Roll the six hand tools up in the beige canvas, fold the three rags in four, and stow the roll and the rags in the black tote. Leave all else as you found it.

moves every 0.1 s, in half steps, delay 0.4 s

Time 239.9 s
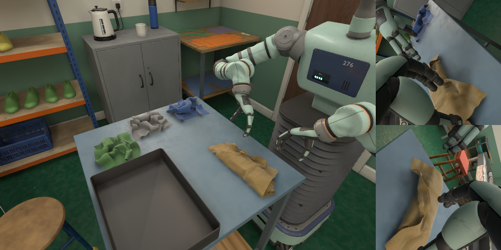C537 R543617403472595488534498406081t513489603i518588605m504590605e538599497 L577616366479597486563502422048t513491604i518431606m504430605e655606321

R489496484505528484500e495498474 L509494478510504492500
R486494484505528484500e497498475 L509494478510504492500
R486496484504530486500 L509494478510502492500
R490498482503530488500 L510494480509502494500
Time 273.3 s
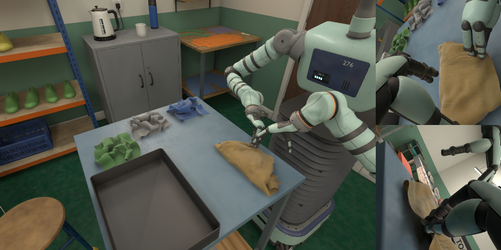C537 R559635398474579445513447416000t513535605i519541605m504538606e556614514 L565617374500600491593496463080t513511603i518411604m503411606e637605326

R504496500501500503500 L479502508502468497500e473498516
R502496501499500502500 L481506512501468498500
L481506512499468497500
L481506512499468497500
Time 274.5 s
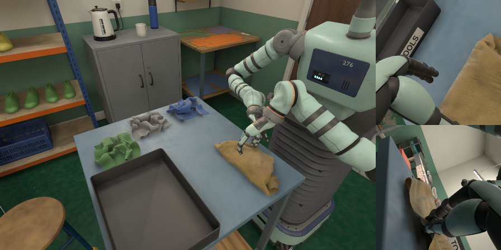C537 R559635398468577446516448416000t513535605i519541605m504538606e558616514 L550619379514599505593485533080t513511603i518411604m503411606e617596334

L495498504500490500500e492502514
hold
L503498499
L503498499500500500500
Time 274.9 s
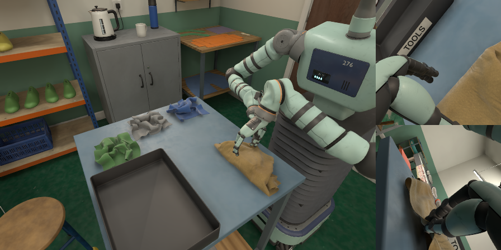C537 R559635398468577446516448416000t513535605i519541605m504538606e558616514 L546621381515599509585483550080t513511603i518411604m503411606e612594338

hold
L503498499
L503506499
L502514501
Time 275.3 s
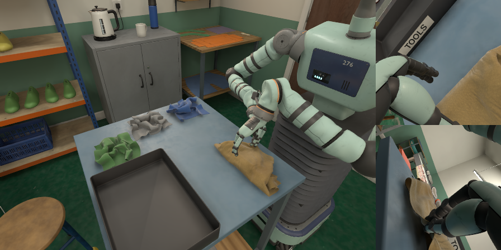C537 R559635398468577446516448416000t513535605i519541605m504538606e558616514 L545621381514599509584483552080t513511603i518411604m503411606e611594340

L500522500
L498528499
L500528500
L501526498
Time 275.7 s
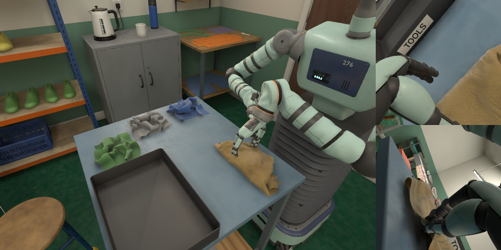C537 R559635398468577446516448416000t513535605i519541605m504538606e558616514 L545622381515598509583483552080t513511603i518411604m503411606e611594340

L501520498
L502516501
L503514499
L503514499
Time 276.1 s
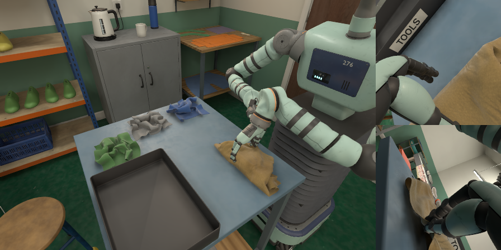C537 R559635398468577446516448416000t513535605i519541605m504538606e558616514 L545629381515598509583483552080t513511603i518411604m503411606e612598341

L503514499
L504512500
L503512502
L502510501
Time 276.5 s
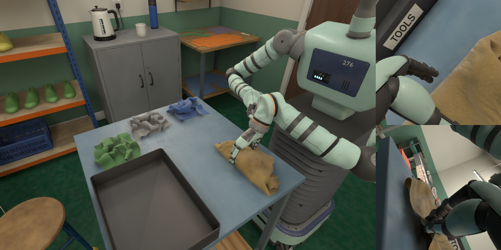C537 R559635398468577446516448416000t513535605i519541605m504538606e558616514 L544633381515598509583483552080t513511603i518411604m503411606e614600342

L503504499
hold
hold
hold
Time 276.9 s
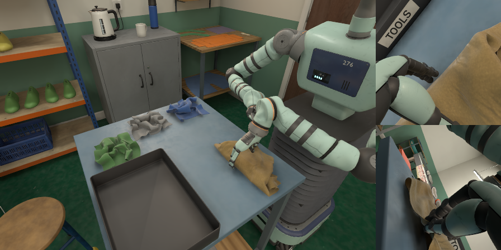C537 R559635398468577446516448416000t513535605i519541605m504538606e558616514 L545637381515599509584483552080t513511603i518411604m503411606e615602342

hold
hold
L503496499
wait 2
R503500499 L504500500496500507500
R503502499 L506504501492500514500
L506504501490500515500
R502500501 L504504500492500514500
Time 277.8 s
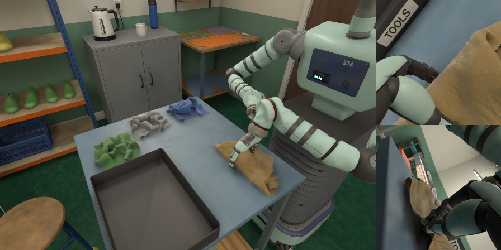C537 R559635398468577446516448416000t513535605i519541605m504538606e558616514 L545637381515599509584483552080t513511603i518411604m503411606e615602342

R502500501 L504502500495500508500
hold
hold
Lt500497501i500503501m500503500
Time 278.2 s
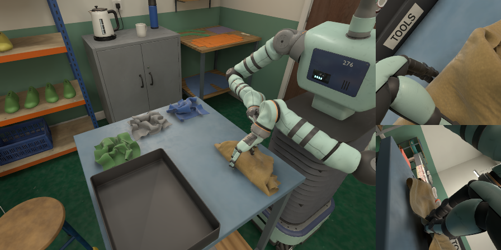C537 R559635398468577446516448416000t513535605i519541605m504538606e558616514 L545639381504600503585495553080t513511603i518411604m503411606e617605342

Lt500495501i500505501m500505500
hold
Lt500495501i500505500m500504500
Lt500493501i500505500m500504500
Li500505500m500504500
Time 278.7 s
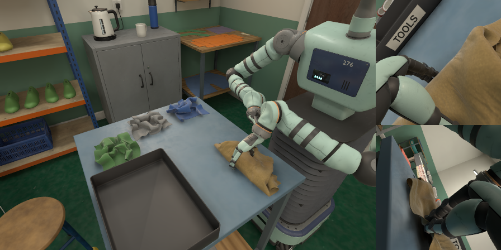C537 R559636398468577446516448416000t513535605i519541605m504538606e558616514 L545639381503600502585496553080t513510603i518413605m503412605e618605341

Lt500494500i500505500m500505500
Lt500495500i500505500m500505500
Lt500495500i500505500m500505500
Lt499494500i500505500m500505500
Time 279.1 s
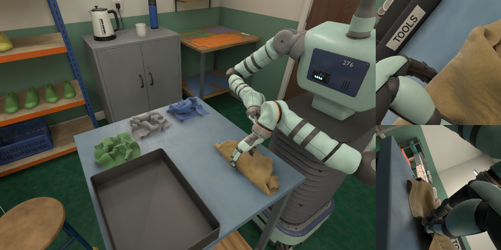C537 R559636398468577446516448416000t513535605i519541605m504538606e558616514 L545639381503600502585496553073t513504604i518419605m503418605e618605342

Lt499494500i500506500m500505500
Lt499498500i500506500m500505500
Li500506500
Li500501500
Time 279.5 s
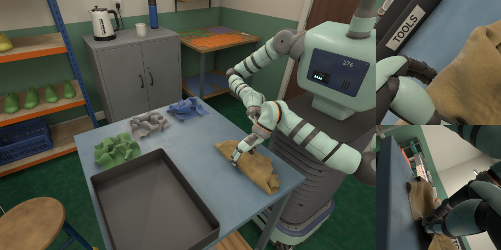C537 R559636398468577446516448416000t513535605i519541605m504538606e558616514 L545639381503600502585496553066t513502604i518423605m503423605e618605342

Lm500505499
Lm500505500
Lt500496501i500502501m500501500
Lt500486501i500508500m500504499
Lt500476501i499514500m500507499
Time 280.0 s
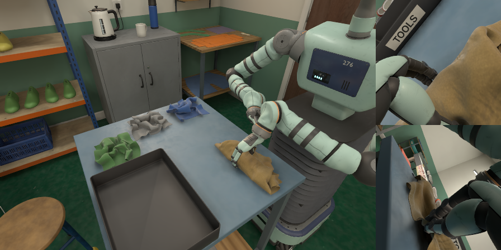C537 R559636398468577446516448416000t513535605i519541605m504538606e558616514 L545639381503600502585496553065t513503604i518425605m504425606e618605342

Lt501470499i499518499m500509499
hold
hold
hold
hold
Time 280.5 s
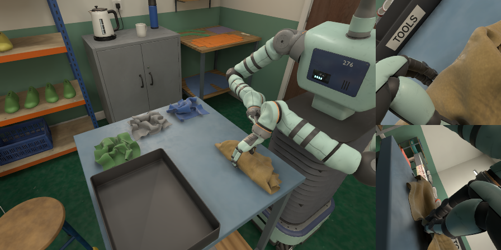C537 R559636398468577446516448416000t513535605i519541605m504538606e558616514 L545639381503600502585496553064t513502604i518425605m503426605e618605342

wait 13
Rt502523490i497485493m500493496
Rt501511496i498496498m499503499
Rt500489500i500517502m499518501
Rt500475500i500526501m500530500
Rt501472499i500526500m500526500
R503498499t500482499i500518498
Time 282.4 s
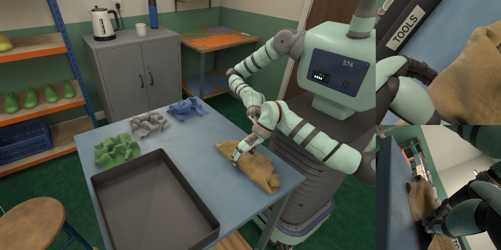C537 R559636398468577446516448416000t513535605i519541605m504538606e558616514 L545639381503600502585496553063t513501604i518425605m503425606e618605342

Ri500508498
Ri500502499
L502496501
Rt501497500
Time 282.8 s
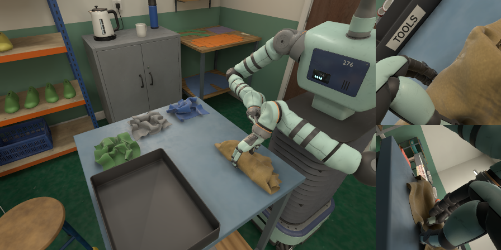C537 R559636398468577446516448416035t512516606i518562607m503564606e558616514 L545639381503600502585496553063t513501604i518425605m503425606e618605342

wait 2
Rt501497500
hold
R501496503t501496500
R504494509
R504488519
R504482528
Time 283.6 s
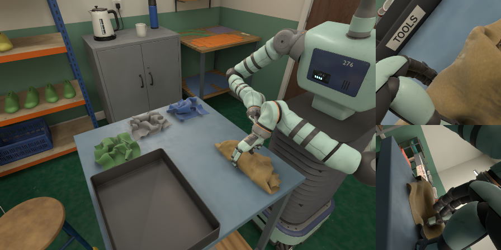C537 R559636398468577446516448416047t512510604i518569605m503570606e558616514 L545639381503600502585496553063t513501604i517425605m503425606e618605342

R504478535t500501500
R499476539504498498500t500502500 L503494499
R494476541507496497500 L501492498
R486476538509492496500 L500492500
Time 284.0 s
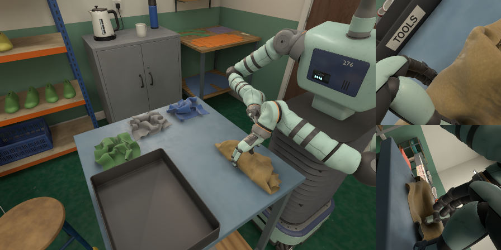C537 R559634401468577446516448416050t513507604i518569605m503570606e559615516 L545639381503600502585496553063t513501604i517425605m503425606e617605342

R481478535512490496500 L500490500
R478480536513490494500 L501486498
R478478536516490493500 L501486498
R478478536516490493500 L501486498
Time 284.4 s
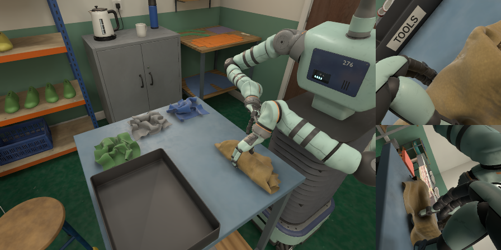C537 R558630410470580448517451415049t513508604i518569605m503570606e556607524 L545638381503600502585496553063t513501604i517425605m503425606e617605341

R476480535515488495500 L499484497499500502500
R476480535515488495500 L498482496498500503500
R474482534515490495500 L498480496498500503500
R479486527513490494500 L498480496497500505500
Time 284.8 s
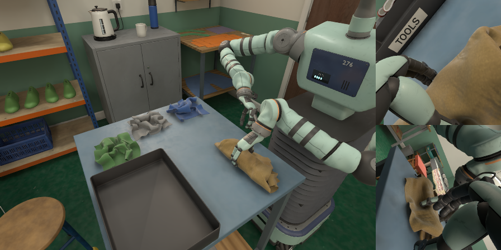C537 R553626418478586455522459411049t513508604i518569605m503570606e548586529 L544637381503600502585496553063t513501604i517425605m503425606e617604341

R480488521512492496500e491426480 L496480495497500505500e497496498
R482490517510494499500e495450485 L496480495497500505500e497494498
R479490518511494497500e500476496 L496476495496500507500e496492495
R475488522514490497500e506496506 L493470493494500510500
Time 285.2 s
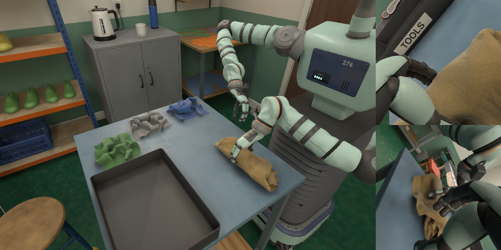C537 R546622427486592463529468410049t513509604i518569605m503570606e543556529 L543633380500600500585500553063t513501604i517425605m503425606e616603341

R480488521511488497500 L493472493494500510500
R486490515508492498500 L496476495496500507500
R492492509506496499500 L499484497498500503500
L501490498
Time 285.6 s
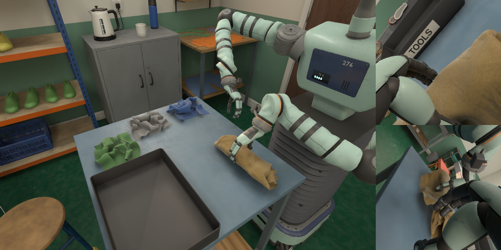C537 R541621431488595470532475409049t513509604i518569605m503570606e544549528 L541630379496600497585505553063t513501604i517425605m503425606e615602341

hold
hold
hold
hold
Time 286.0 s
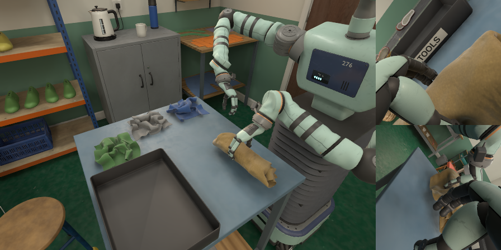C537 R538619434491596474537479409049t513509604i518569605m503570606e545549529 L540626378492599494584510553063t513501604i517425605m503425606e615600340

hold
R504498498
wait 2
L503496499499500502500
L496492495498500503500
L489488491497500508500
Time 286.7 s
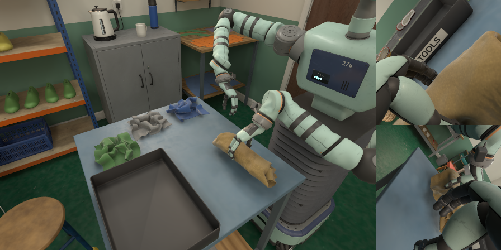C537 R538620434491596474537479409049t513509604i518569605m503570606e545549529 L540626378492599494584510553063t513501604i517425605m503425606e615600340

L481484486495500511500
L474482481492500514500
L470482479490500515500
L469480478490500515500t501473498
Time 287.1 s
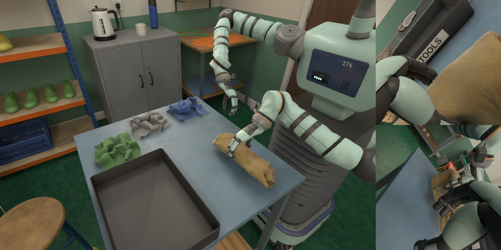C537 R538620434491596474537479409049t513509604i518569605m503570606e545549529 L539626377490599493584512553063t513501604i517425605m503425606e614600340

L469484478490500515500t501480494i500516496m500514498
L469484478490500515500t501485495i500515496m500515498e493478496
L476486482492500514500t499506502i501499501m500501501
L489492491t498509504i501496503m500500501
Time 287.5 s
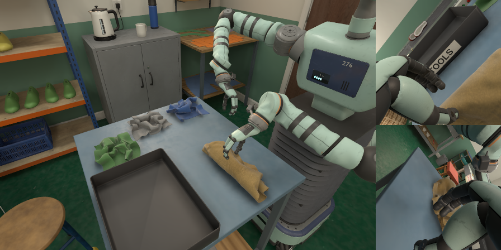C537 R538620434491596474537479409049t513509604i518569605m503570606e545549529 L532623373480597487582524552028t514478604i517441605m503433605e614598339

Lt498507504i501497503m500502502
Lt499500501m500504500
Lt500496500i500504500m500505500
Lt500495500i500505500m500505500
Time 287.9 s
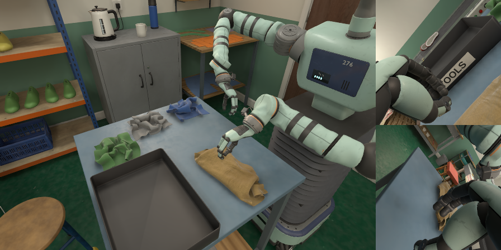C537 R538620434491596474537479409049t513509604i518569605m503570606e545549529 L525620369471594481579535550010t514469602i517450603m503442604e612594338

Li500505500m500505500
Lt500496500i500505500m500505500
Lt500496500i500506500m500505500
R504498498 L506496499500502500500t500507500i500492500m500495500
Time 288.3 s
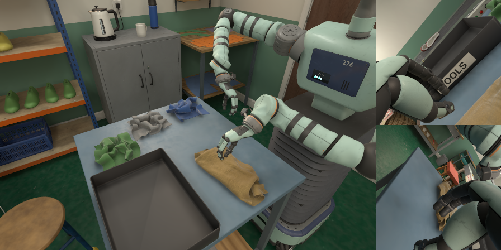C537 R538620434491596474537479409049t513509604i518569605m503570606e545549529 L525620369470594481579535550010t513471604i518450605m503447605e612594338

R503498495 L509496501501506498500t500514500i500485499m500488500
R505496492501498503500 L514496500501514498500t500519500i499481500m500483500
R506496487501498506500 L522494499499520497500t500518500i500481500m500483500
R506498483500498507500 L526492500500524496500i500488500m500489500
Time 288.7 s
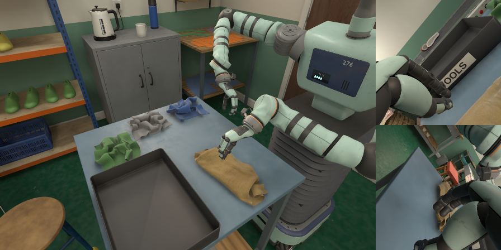C537 R538620434491596474537479409049t513509604i518569605m503570606e545549529 L525620369470594481579535549000t513467604i518456606m503453605e612594338

R507500481500496507500 L529492502501530494500
R507498481500496507500 L532492501501532494500
R507498481500496507500 L532492501503534492500
R507498481500496507500 L532492501503534492500e530470462
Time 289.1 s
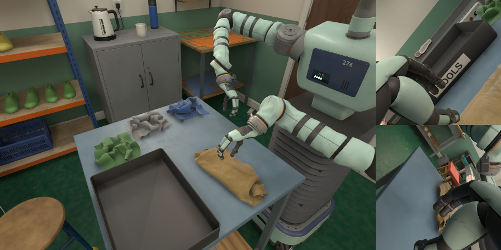C537 R538620432489596475538480410049t513509604i518569605m503570606e544549528 L528620369470594484585534540040t513487605i518434606m503434605e615593334

R507498481500496507500 L532490501501532494500e531470465
R507498481500498507500 L531490500501532494500e531472470
R508498479500498507500 L531492500503534492500
R507500481501496506500 L532494501501534494500
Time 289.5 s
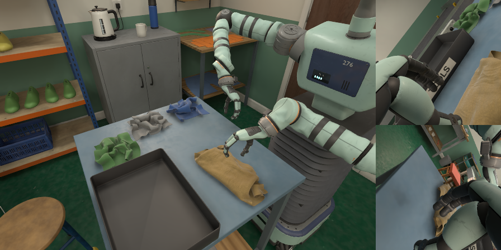C537 R539620428485595474542483411049t513509604i518569605m503570606e541549524 L535619370472596493594529517048t513491605i518430605m503431605e622589326

R507500481500496507500 L531494500500532496500
R507500481500498507500 L529496502496530495500
R508500479500498507500 L529500502489530498500
R508502479502496508500e485500474 L528504504486528500500
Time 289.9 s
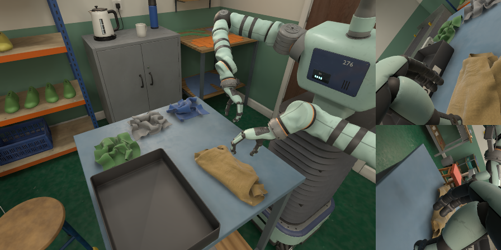C537 R540621423481595474545485412049t513509604i518569605m503570606e539549520 L541617370476597500597524493048t513491605i518430605m503431605e629582319

R508502479502498508500 L528506504485528502500
R507502478500498507500 L528506501482528503500
R505502480499498509500 L528506501481526504500
R507502481501498510500 L527508502481526504500
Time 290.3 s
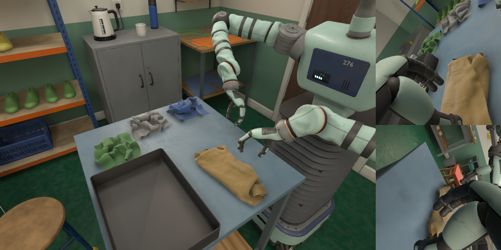C537 R541621419476594474548488413049t513509604i518569605m503570606e536550516 L548618370478598500593521470048t513491605i518430605m503431605e634578315

R508502479502498508500 L527508502481526504500
R508504479500498507500 L528508504481526504500
R507502481499498509500 L528508504479528503500
R505502480501498510500 L527508502479528503500
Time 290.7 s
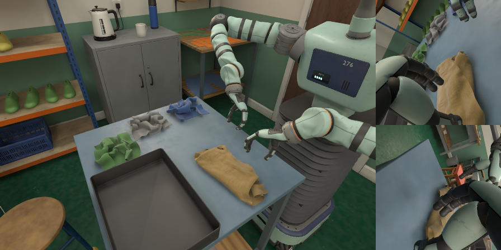C537 R542623414471592474550492414049t513509604i518569605m503570606e533552511 L553620370474596491584517448048t513491605i518430605m503431605e638576313

R507502481502498508500 L528508501481526504500
R507502481500498507500 L528506501483524504500
R506500483500498507500 L524504503485522502500
R506500487 L518504502486516503500
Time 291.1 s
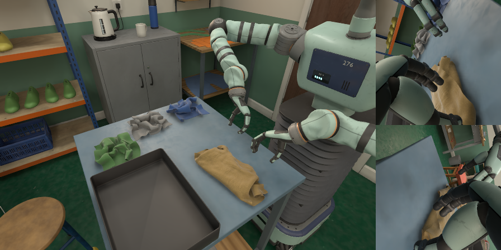C537 R543624410465590474552496414049t513509604i518569605m503570606e531556507 L559622371468593482570510430048t513491605i518430605m503431605e640574311

R503500492501500503500 L512502503492512502500
R502498497 L508500503496506500500
R503496499499500502500 L504498500497502501500
hold
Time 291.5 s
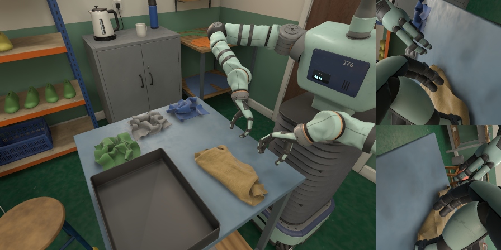C537 R543625405461589475553499415049t513509604i518569605m503570606e530559501 L564624371461589476556502417048t513491605i518430605m503431605e643571310

R502498501
hold
hold
hold
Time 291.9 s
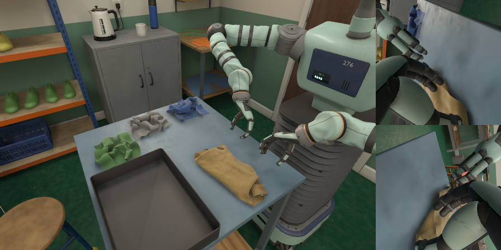C537 R543625405460588475553500415049t513509604i518569605m503570606e529559500 L565624371460588475553500415048t513491605i518430605m503431605e643571310

R501498503 L501498503
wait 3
L502498501503496502500t500494500i500505500m500506500
R501498503 L502500501507492504500t500488500i500511500m500511500
R499498506 L499500502511490505500t500497500i500501500m500501500
